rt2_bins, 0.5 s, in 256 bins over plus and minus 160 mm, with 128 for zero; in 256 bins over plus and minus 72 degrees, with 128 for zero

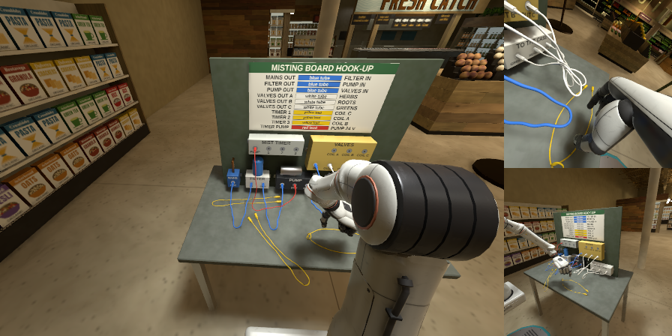R 543 -187 908, 14 -1 -99, -6 -100 0, 48, tips 21 19 176, 21 114 178, 9 62 106, -14 57 94, -30 55 84. Base. Camera 29 160 1584, 81 3 -59, 4 -100 0

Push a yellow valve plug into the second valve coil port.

0 126 124 135 128 128 128 165 128 128 128 128 128 128 128 128 128 128 128 128 128 128 128 128 128 128
